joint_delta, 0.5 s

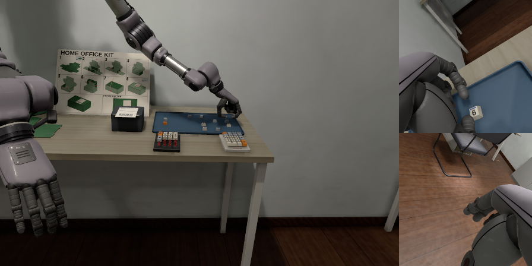R joints 22 -13 63 -16 -49 8, 611 -158 93, 0 0 -100, 100 0 0, 96, tips 15 -12 123, 26 105 124, 5 106 125, -16 106 122, -40 102 103. L joints 0 36 58 6 -39 60, 379 673 41, 0 -1 -100, -53 -85 0, 11, tips 15 -28 109, 23 -65 110, 5 -43 74, -11 -40 66, -27 -38 59. Torso joints 612. Base. Camera 1139 -298 460, -64 67 -38, 70 71 6

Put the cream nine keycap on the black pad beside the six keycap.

R501500499501500500500 L552484400492557463499t500500500i500500500m500500500r500500500l500500500 B500500500
